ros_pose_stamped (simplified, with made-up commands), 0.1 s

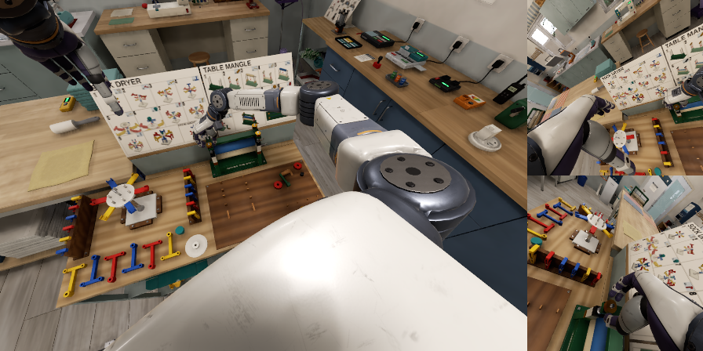R 665 -187 219, 0 -1 -100, 58 82 0, 30, tips 15 24 125, 24 69 126, 6 69 126, -10 40 66, -22 39 59. L 563 -5 568, 0 0 -100, -100 0 0, 96, tips 15 12 123, 21 -106 124, 4 -106 125, -13 -107 122, -28 -104 102. Base. Head -39 57. Camera 104 -44 782, 42 -34 -84, -63 -78 0
right_pose: {position: {x: 0.6653, y: -0.1869, z: 0.2190}, orientation: {x: 0.302, y: 0.953, z: -0.003, w: 0.002}}
right_gripper: {position: 0.0305}
right_thumb: {thumb_x: 0.0146, thumb_y: 0.0239, thumb_z: 0.1245}
right_index: {index_x: 0.0237, index_y: 0.0694, index_z: 0.1257}
right_middle: {middle_x: 0.0064, middle_y: 0.0692, middle_z: 0.1256}
right_ring: {ring_x: -0.0098, ring_y: 0.0402, ring_z: 0.0661}
right_little: {little_x: -0.0215, little_y: 0.0395, little_z: 0.0591}
left_pose: {position: {x: 0.5632, y: -0.0053, z: 0.5685}, orientation: {x: 0.707, y: -0.707, z: 0.000, w: 0.000}}
left_gripper: {position: 0.0960}
left_thumb: {thumb_x: 0.0151, thumb_y: 0.0120, thumb_z: 0.1231}
left_index: {index_x: 0.0211, index_y: -0.1057, index_z: 0.1242}
left_middle: {middle_x: 0.0040, middle_y: -0.1062, middle_z: 0.1253}
left_ring: {ring_x: -0.0125, ring_y: -0.1069, ring_z: 0.1216}
left_little: {little_x: -0.0281, little_y: -0.1044, little_z: 0.1022}
base: {forward: 0.0000, left: 0.0000, turn_left: 0.000}
head: {pan: -0.676, tilt: 0.999}

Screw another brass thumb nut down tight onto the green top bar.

right_pose: {position: {x: 0.6650, y: -0.1870, z: 0.2390}, orientation: {x: 0.304, y: 0.953, z: -0.002, w: 0.002}}
right_gripper: {position: 0.0292}
right_thumb: {thumb_x: 0.0150, thumb_y: 0.0243, thumb_z: 0.1245}
right_index: {index_x: 0.0238, index_y: 0.0690, index_z: 0.1255}
right_middle: {middle_x: 0.0065, middle_y: 0.0688, middle_z: 0.1251}
right_ring: {ring_x: -0.0098, ring_y: 0.0402, ring_z: 0.0663}
right_little: {little_x: -0.0211, little_y: 0.0395, little_z: 0.0591}
left_pose: {position: {x: 0.5631, y: -0.0055, z: 0.5683}, orientation: {x: 0.707, y: -0.707, z: 0.000, w: 0.000}}
base: {forward: 0.0000, left: -0.0001, turn_left: 0.000}
head: {pan: -0.678, tilt: 0.998}
